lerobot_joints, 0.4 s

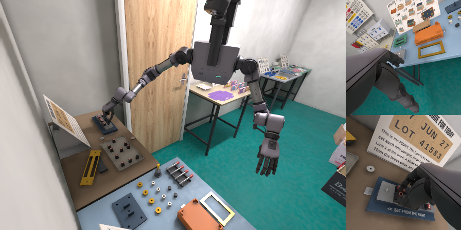R joints -17 54 89 21 -49 60, 396 -643 95, 0 0 -100, 72 -69 0, 3, tips 14 34 124, 21 59 126, 5 44 64, -12 41 57, -27 39 52. L joints 3 30 117 25 -80 13, 487 386 198, 0 0 -100, -100 0 0, 96, tips 15 12 123, 26 -105 124, 5 -106 125, -16 -106 122, -40 -102 103. Torso joints 594. Base. Camera 1214 162 795, -81 -29 -51, -38 92 8
{"right_j1.pos": -16.8, "right_j2.pos": 54.2, "right_j3.pos": 89.4, "right_j4.pos": 21.2, "right_j5.pos": -49.1, "right_j6.pos": 60.4, "right_grip.pos": 3, "right_thumb_x.pos": 14.0, "right_thumb_y.pos": 33.5, "right_thumb_z.pos": 124.4, "right_index_x.pos": 21.5, "right_index_y.pos": 58.6, "right_index_z.pos": 125.7, "right_middle_x.pos": 5.0, "right_middle_y.pos": 43.9, "right_middle_z.pos": 63.7, "right_ring_x.pos": -11.6, "right_ring_y.pos": 41.2, "right_ring_z.pos": 57.0, "right_little_x.pos": -27.4, "right_little_y.pos": 38.7, "right_little_z.pos": 51.9, "left_j1.pos": 3.3, "left_j2.pos": 30.3, "left_j3.pos": 116.7, "left_j4.pos": 25.3, "left_j5.pos": -80.0, "left_j6.pos": 13.4, "left_grip.pos": 100, "left_thumb_x.pos": 15.0, "left_thumb_y.pos": 12.0, "left_thumb_z.pos": 123.1, "left_index_x.pos": 25.9, "left_index_y.pos": -105.4, "left_index_z.pos": 124.4, "left_middle_x.pos": 5.0, "left_middle_y.pos": -106.2, "left_middle_z.pos": 125.3, "left_ring_x.pos": -16.1, "left_ring_y.pos": -106.3, "left_ring_z.pos": 121.7, "left_little_x.pos": -39.7, "left_little_y.pos": -102.0, "left_little_z.pos": 103.2, "t1.pos": 594.2, "forward.pos": 0.0, "left.pos": 0.0, "turn_left.pos": 0.0}

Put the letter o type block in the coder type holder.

{"right_j1.pos": -23.1, "right_j2.pos": 63.0, "right_j3.pos": 78.0, "right_j4.pos": 32.9, "right_j5.pos": -34.1, "right_j6.pos": 57.6, "right_grip.pos": 0, "right_thumb_x.pos": 16.4, "right_thumb_y.pos": 44.5, "right_thumb_z.pos": 121.3, "right_index_x.pos": 20.5, "right_index_y.pos": 47.7, "right_index_z.pos": 121.9, "right_middle_x.pos": 5.0, "right_middle_y.pos": 45.0, "right_middle_z.pos": 63.1, "right_ring_x.pos": -11.6, "right_ring_y.pos": 42.2, "right_ring_z.pos": 56.2, "right_little_x.pos": -27.4, "right_little_y.pos": 39.7, "right_little_z.pos": 51.1, "left_j1.pos": 3.3, "left_j2.pos": 30.3, "left_j3.pos": 116.7, "left_j4.pos": 25.2, "left_j5.pos": -80.0, "left_j6.pos": 13.3, "left_grip.pos": 100, "left_thumb_x.pos": 15.0, "left_thumb_y.pos": 11.9, "left_thumb_z.pos": 123.1, "left_index_x.pos": 25.9, "left_index_y.pos": -105.4, "left_index_z.pos": 124.4, "left_middle_x.pos": 5.0, "left_middle_y.pos": -106.2, "left_middle_z.pos": 125.3, "left_ring_x.pos": -16.1, "left_ring_y.pos": -106.3, "left_ring_z.pos": 121.7, "left_little_x.pos": -39.7, "left_little_y.pos": -102.0, "left_little_z.pos": 103.2, "t1.pos": 594.1, "forward.pos": 0.0, "left.pos": 0.0, "turn_left.pos": 0.0}
